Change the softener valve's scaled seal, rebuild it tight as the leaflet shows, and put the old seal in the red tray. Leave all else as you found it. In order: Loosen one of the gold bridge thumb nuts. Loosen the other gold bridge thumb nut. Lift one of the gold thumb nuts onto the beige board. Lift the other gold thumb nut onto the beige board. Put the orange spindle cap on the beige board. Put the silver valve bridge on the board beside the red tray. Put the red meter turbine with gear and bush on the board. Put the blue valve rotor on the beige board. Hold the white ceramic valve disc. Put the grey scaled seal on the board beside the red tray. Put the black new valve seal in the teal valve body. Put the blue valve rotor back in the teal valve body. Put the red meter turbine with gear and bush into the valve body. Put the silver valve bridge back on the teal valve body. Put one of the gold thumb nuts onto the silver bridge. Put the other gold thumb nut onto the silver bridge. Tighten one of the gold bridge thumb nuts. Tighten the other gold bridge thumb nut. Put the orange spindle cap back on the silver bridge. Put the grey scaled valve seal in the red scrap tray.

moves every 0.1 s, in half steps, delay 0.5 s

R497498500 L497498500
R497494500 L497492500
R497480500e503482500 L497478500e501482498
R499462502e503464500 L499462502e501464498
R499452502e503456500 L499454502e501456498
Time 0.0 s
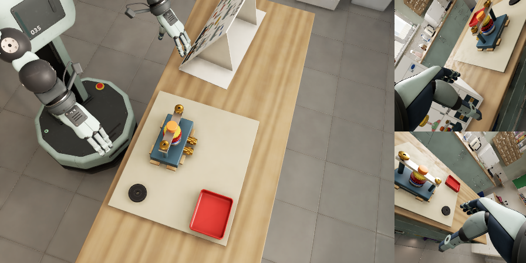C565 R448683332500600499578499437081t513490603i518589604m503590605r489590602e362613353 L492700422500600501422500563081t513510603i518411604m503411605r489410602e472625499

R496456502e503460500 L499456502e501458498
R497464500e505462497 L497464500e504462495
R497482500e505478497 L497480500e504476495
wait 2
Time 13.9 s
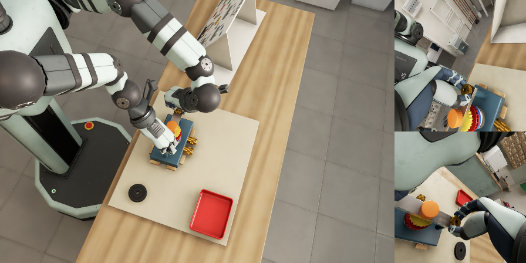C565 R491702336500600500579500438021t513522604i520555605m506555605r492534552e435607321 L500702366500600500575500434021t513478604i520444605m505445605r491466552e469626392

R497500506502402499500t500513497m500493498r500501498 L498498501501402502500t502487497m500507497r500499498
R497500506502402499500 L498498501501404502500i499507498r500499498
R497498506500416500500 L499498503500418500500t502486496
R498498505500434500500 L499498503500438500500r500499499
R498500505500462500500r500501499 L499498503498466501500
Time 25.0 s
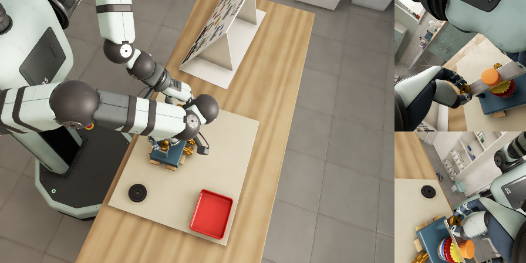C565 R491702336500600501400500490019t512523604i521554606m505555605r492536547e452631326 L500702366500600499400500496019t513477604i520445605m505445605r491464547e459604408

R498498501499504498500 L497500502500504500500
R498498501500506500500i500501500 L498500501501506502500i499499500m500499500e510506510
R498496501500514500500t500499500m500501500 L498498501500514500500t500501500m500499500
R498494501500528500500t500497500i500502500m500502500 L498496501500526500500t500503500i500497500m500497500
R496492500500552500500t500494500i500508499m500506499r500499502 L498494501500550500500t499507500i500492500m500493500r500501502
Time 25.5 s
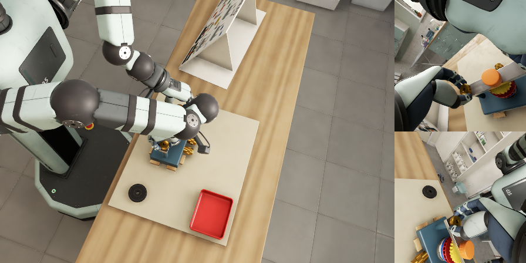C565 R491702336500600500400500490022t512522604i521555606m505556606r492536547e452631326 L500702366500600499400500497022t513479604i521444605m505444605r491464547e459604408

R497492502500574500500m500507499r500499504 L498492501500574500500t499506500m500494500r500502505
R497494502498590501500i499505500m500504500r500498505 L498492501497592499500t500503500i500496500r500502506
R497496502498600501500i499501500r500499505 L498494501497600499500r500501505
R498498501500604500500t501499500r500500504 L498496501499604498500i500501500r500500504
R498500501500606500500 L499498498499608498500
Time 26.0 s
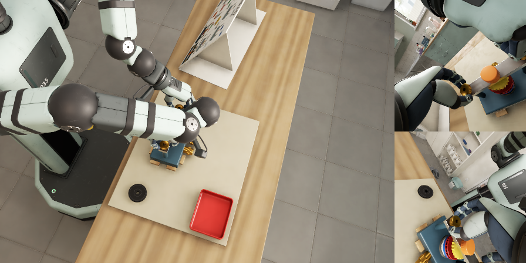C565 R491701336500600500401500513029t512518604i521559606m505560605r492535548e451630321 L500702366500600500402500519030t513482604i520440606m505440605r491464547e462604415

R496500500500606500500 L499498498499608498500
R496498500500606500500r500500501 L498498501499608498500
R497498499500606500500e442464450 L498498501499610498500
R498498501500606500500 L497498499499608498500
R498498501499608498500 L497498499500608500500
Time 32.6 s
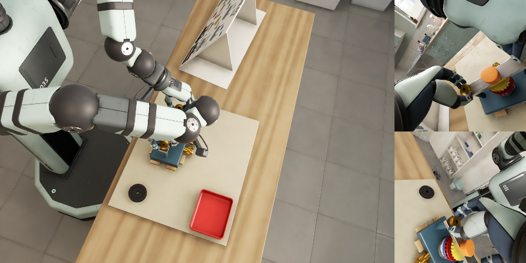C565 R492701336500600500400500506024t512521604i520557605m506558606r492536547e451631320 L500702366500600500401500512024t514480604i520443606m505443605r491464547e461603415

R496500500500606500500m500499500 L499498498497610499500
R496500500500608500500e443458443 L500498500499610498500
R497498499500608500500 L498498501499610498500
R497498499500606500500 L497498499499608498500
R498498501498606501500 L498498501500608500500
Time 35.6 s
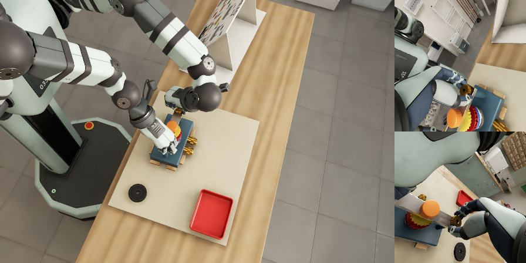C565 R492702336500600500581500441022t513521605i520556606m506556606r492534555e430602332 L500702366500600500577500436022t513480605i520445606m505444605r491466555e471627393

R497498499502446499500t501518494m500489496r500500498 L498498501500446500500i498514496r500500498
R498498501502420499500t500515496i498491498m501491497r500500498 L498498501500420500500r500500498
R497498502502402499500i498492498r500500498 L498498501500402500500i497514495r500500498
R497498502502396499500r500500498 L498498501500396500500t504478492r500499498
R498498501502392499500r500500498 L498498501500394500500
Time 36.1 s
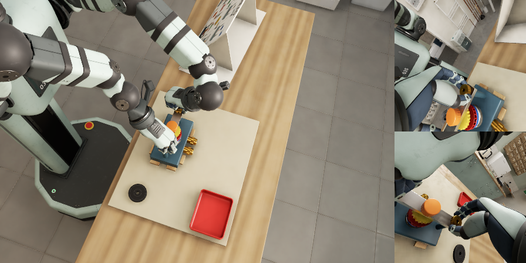C565 R491702336500600500587500451019t513523604i520555605m504555605r492534552e429601329 L500702366500600500584500446019t512477604i521446606m505445605r491466552e472627396

R498498501502388499500t501516495r500501498 L498498501500390500500r500499498
R498498501502382499500r500501498 L498498501500384500500e500480606
R499498503501380497500t502518494i499491497m499490496 L498498501500382500500
R499496503501380497500t502520493i499490497m499489495r500501499 L501498502500382500500r500499498
R500496500502378499500t502523492i498489497m499489495 L501498502500380500500
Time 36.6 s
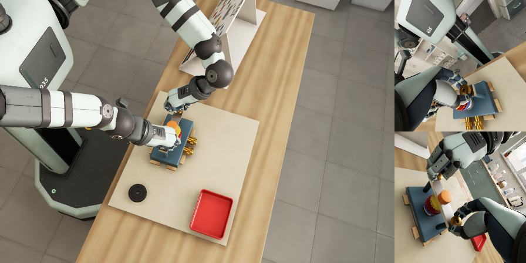C565 R492702336500600500594500534020t513523605i520555605m506556606r492534549e424604301 L500702366500600500596500529019t512477604i521446606m505445605r491465549e478623416

R500496500502378499500t501523492 L498500501500378500500
R498496501501380497500t500522492m500489495 L498500501500380500500
R498496501501384497500i499488496 L499500503500384500500
R498496501500390500500 L499500503500390500500e480468449
R498496501500396500500 L499500503502394499500
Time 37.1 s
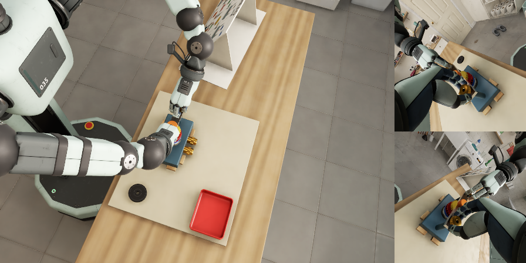C565 R491702335500600500513500599019t514523604i520555605m505555605r492536547e432616295 L500702366499600501519500598019t512477604i521446606m505445605r491464547e475616441

R498496501499398498500t499521493m500488495 L498500501502398499500e473470391
R498496501499400498500 L497500502502400499500
R498494501500412500500 L497500504500410500500
R497496502500426500500 L499502503501422502500
R497496502499456498500e505502536 L497500502501452502500
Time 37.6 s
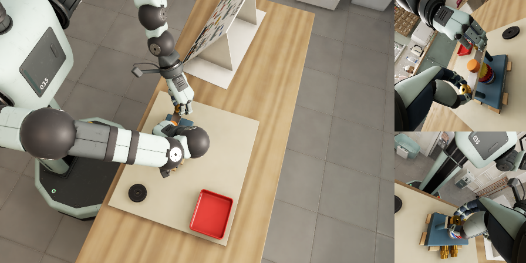C565 R491702335500600501420499560019t514524604i521555606m505555605r492536547e447628310 L500702366499600499424500565019t513477604i521446606m505445605r491464546e468607433

R497496502497484499500 L497500502500482500500
hold
R497496502500500500500
Rt501517494i498491497m500490496 Lt502482494i498512496m500507497
R497496502500502500500t500507498i499497499m500496498 Lt501493499i499505499m500503499
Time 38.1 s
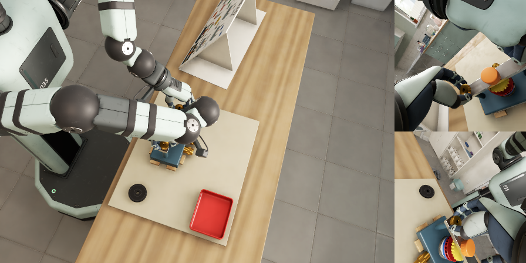C565 R491702336500600501400500492019t513523604i521554605m504555606r492536547e452632325 L500702366500600499400500498019t513477604i521446606m505446604r491464546e460604409

Rt500499500i500501500m500501500 L497500504501504502500t500501500i500499500m500499500
R497496502500504500500
R497496502500504500500m500501500 L497500502500504500500i500499500m500499500
R498494501500512500500t500499500i500501500 L498498501500512500500t499500500m500499500
R498494501500524500500t500498500i500502500m500502500 L498496501500524500500t499502500i499498500m500497500
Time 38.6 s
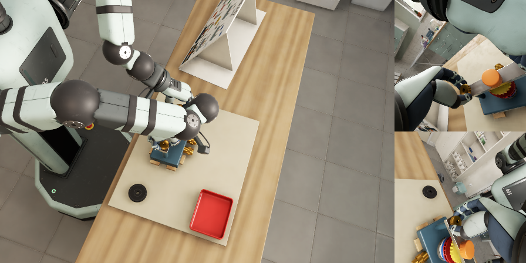C565 R491702336500600500400500491020t512523604i521554605m504556606r492536547e452631325 L500702366500600499400500496020t513478604i521446606m505445605r491464546e460604409

R497494502500548500500t500494500i500507500m500505500r500499502 L498494501499548498500t499506500i499493499m500494500r500501502
R497494502500572500500t500494500i499507500m501507500r500499504 L497492499499574498500t499507500i499490499m500493501r500501504
R498494501500588500500m501504500r500498505 L497494499500590500500t500504500i500494499m500496500r500501504
R498496501498598501500r500499505 L498494501500598500500t500501500i500498500r500501505
R498498501498604501500m500500499r500499504 L498496501499604498500i500501500r500501504e541546613
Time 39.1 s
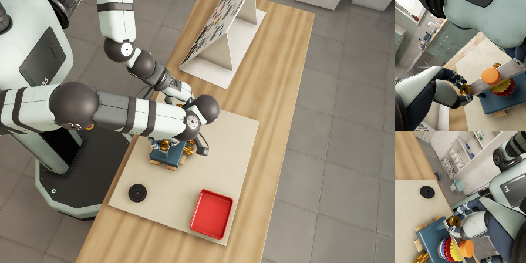C565 R492701336500600500400500501025t513520605i521557606m504558606r492536547e451631323 L500702366500600500400500507025t513480604i521443606m505443605r491464546e461604412

R496498500500606500500r500500503 L500498500497608499500r500501504
R496498500500606500500 L500498500497610499500
R497498499500606500500 L497496499499610498500
R497498499500608500500e442464450 L497498499499608498500
R497498499500608500500 L498498501499608498500
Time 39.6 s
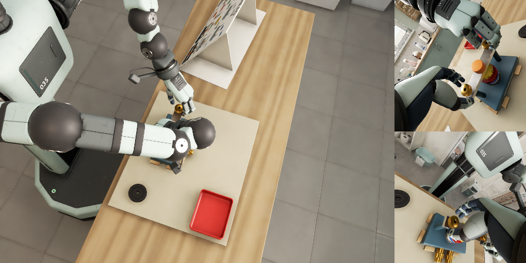C565 R492701336500600500433500574036t512515605i520564606m505564606r492534554e445625307 L500701366500600500436499577037t513485604i520435605m505437605r491466553e469609438

R498500501499606498500 L498498501499608498500
R499500503497606499500 L498498501500608500500
R499498503498608501500 L498500501500610500500
R498498501500608500500 L497500502500608500500
R498500501499606498500e500466562 L497500502500606500500
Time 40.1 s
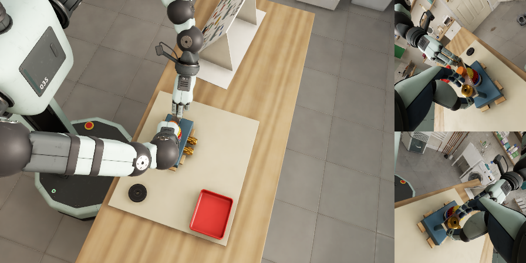C565 R491701335499600500527500596037t512515605i520564606m505564605r492534555e430614294 L500700366500600500531500595036t513485604i520436605m505437605r491466555e476617440

R498500501497604499500 L496498500502604499500
R498500501497604499500 L497500502501602497500
R499500503497604499500 L497502502499602498500
R499502503499594498500 L497504502500594500500
R499506503500578500500 L497508502500576500500
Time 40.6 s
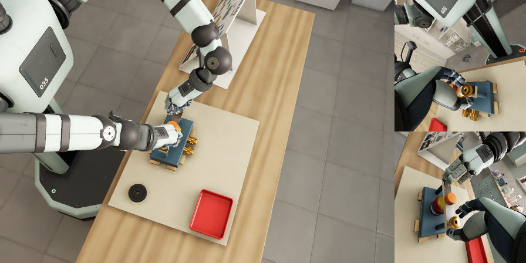C565 R491701336499600501595500530037t512515605i520564606m505564605r492534555e423604301 L501700366500600499597500524036t513485604i520436605m505437605r491466555e478623416

R498506501500552500500 L497506499500550500500
R498504501500524500500 L497502499502522499500
hold
hold
R498498501t500501500i500499500
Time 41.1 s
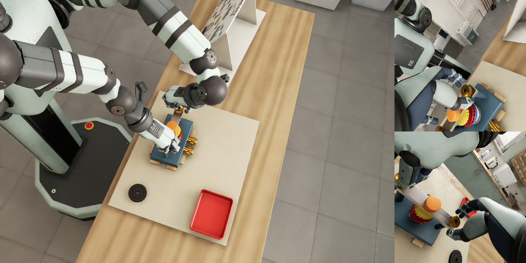C565 R491701336500600500585500447037t512515605i520564606m505564605r492534555e429601329 L500701366500600499581500441036t513485604i520436605m505437605r491466555e471626395

Rt500504500i500495500m500497500 Lt500496500i500504500m501503500
R498498501500498500500t500505500i500494500m500495500 L498500501500496500500t500495500i500505500m501504500
R498498501500496500500t500505500i500494500 Lt500495500i500505500
Rt500505500i500494500m500495500 L498498501500496500500t500496500i500505500m500504500
R498500501500498500500t500504500i500494500m500495500 Lt500496500i500505500m500504500
R498500501500496500500t500505500i500499500m500495500 L498498501500498500500t500496500i500505500m500504500
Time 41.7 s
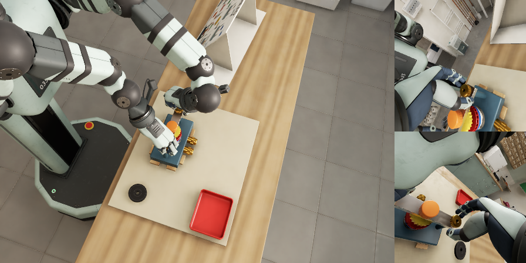C565 R491702336500600500579500438036t512515605i520563606m505564605r492534555e430602332 L500701366500600500575500434036t513485604i520436605m505437605r491466555e470626392

Rt500501499i500497499m501500500 L496500500500498500500t500501500i500505500m500502500
R497500502500498500500t501510497i499493498m500497498r500500499 Lt500495499i499502500
R497500502500498500500t501517495i498489497m500493497r500500497 L498500501497498499500t501486496i499505498m499505498r500500498
R498498501500496500500t502519494i498488496m499491496 L498500501497494499500t502477493i498509497m499509497
R498498501500486500500t502519494m500491497 L498498501500486500500t502481494i499509497m499508497r500500498
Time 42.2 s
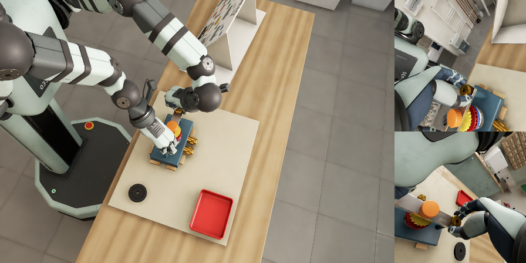C565 R492702336500600500580500440023t513521605i520556606m505557605r492534555e430602331 L500701366500600500577500436023t513479605i520444605m506443605r491466555e470626393

R497498499500472500500m500491497r500500498 L497498502500474500500t502481494i499510497m500509497r500500498
R496498500500446500500t501520494r500500498 L497498502500446500500t502481494r500500498
R497500502502420499500r500500498 L497498502500418500500t502480494i498510497r500500498
R497500502502402499500t501521492i498488496m500490496r500500498 L498498501501402502500t503480493i498510497m500510496r500500498
R497498502502396499500r500500498 L498498501501398502500t503479493r500500498
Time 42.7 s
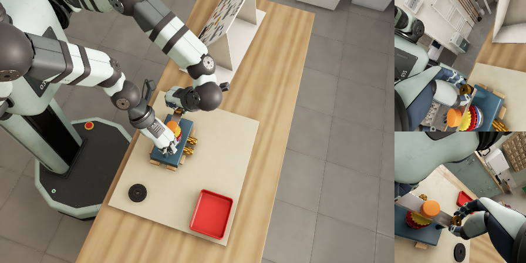C565 R492702336500600500582500443020t513523604i520555605m505556605r492534553e429602330 L501702366500600499579500439020t512477604i520445605m505444605r491466553e471626394

R498498501502392499500r500501498 L498498501500394500500i498511497r500499498
R498498501502388499500 L498498501500388500500t503478493r500499498
R499498503502384499500 L498498501500384500500r500499498
R499496503501380497500t503521493r500501499 L498498501500382500500
R501496502501378497500 L498500501500382500500e483480588
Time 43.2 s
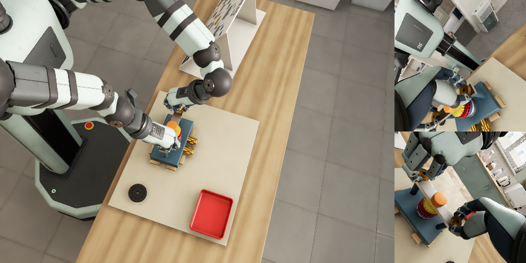C565 R491702336500600500600500505019t512523604i520554605m505556605r492534550e425602306 L500702366500600500600500500020t512477604i520445605m506444605r491466550e478624411

R501496502502378499500 L500500500498380501500
R498496501502380499500 L500500500500380500500
R498496501502380499500 L500500500500380500500
R500496500501384497500 L498500501500384500500
R498496501499390498500 L499500503500390500500e480468449
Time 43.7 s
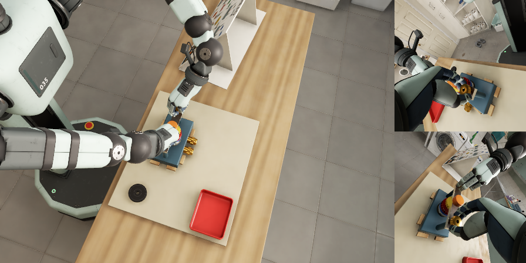C565 R491702335500600500545500589019t513523604i520554605m505555605r492535548e429613294 L500702366500600500549500587020t512477604i520445605m506444605r491465548e476617437

R498496501500394500500 L499500503500394500500
R498496501500398500500 L499502503500396500500
R498494501500402500500 L498502501501400502500
R498494501500412500500 L499500503501410502500
R498496501500426500500 L499500503500424500500e481508414
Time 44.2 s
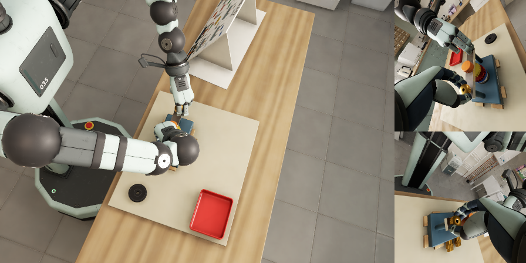C565 R491702335501600501441500581019t514523604i520555605m505556605r492536547e445625307 L500702366500600500446500584019t513477604i520445606m506444605r491465547e469608438

R497496502499454498500 L499502503500452500500
L499502503500480500500
hold
hold
R498496501500502500500t500517495i498490497m500492497 L499500503501502502500t501482494i499510497m499508497r500499499
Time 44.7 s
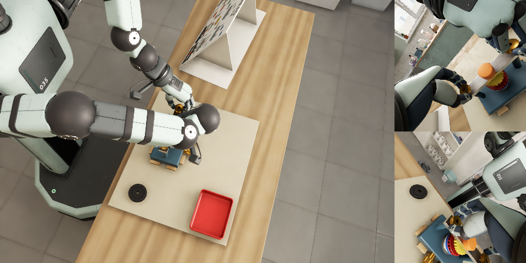C565 R491702336500600501400500504019t513523604i520555605m505556605r492536547e452632323 L500702366500600499401500512019t513477605i520445606m506444605r491465547e461604411

Rt500507498i499496499m500497499 Lt500493498i499504499m500503499r500499500
R497494502500504500500t500499500i500501500m500501500 L499502503501504502500t500501500i499500500m501500500r500501500
R497494502500506500500 L499500503500506500500i500499500m500499500r500501501
R497494502500512500500 L497498504500514500500i500499500m500499500
R497494502500526500500t500499500i500501500m500501500 L497496502500526500500t499500500i500499500m500498500
